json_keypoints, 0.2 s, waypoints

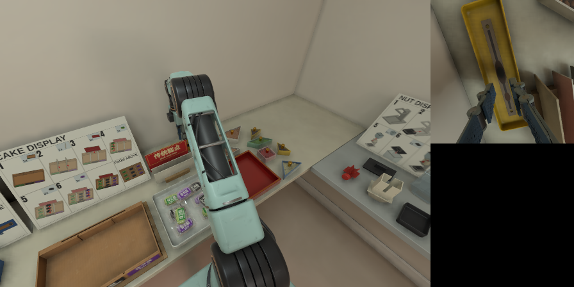R 669 -138 72, 1 0 -100, -100 0 -1, 29. Base. Camera -10 90 673, 62 -40 -68, -54 -84 0
{"arm": {"points": [667.6, -137.9, 192.0, 693.4, -138.1, 72.3, 644.3, -138.4, 71.8]}, "base": [0.0, 0.0, 0.000]}

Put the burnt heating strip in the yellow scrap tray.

{"arm": {"points": [667.8, -137.9, 252.0, 693.4, -138.1, 132.2, 644.3, -138.4, 131.8]}, "base": [0.0, 0.1, 0.000]}
